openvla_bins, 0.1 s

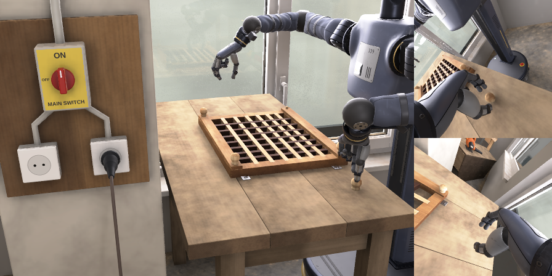R 78 -250 1845, 2 93 37, -99 6 -10, 40, tips 15 19 125, 24 74 125, 6 74 125, -10 41 66, -21 39 59. L 397 91 1206, 1 93 36, -31 35 -88, 38, tips 15 -20 125, 24 -74 125, 6 -73 125, -10 -41 66, -21 -39 59. Base. Camera 587, -2 -93 -37

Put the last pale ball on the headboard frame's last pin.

128 128 128 128 128 128 106 128 128 128 128 128 128 128 128 128 128 128 128 128 128 128 128 130 129 128 128 128 101 128 128 128 128 128 128 128 128 128 128 128 128 128 128 128 128 128 128
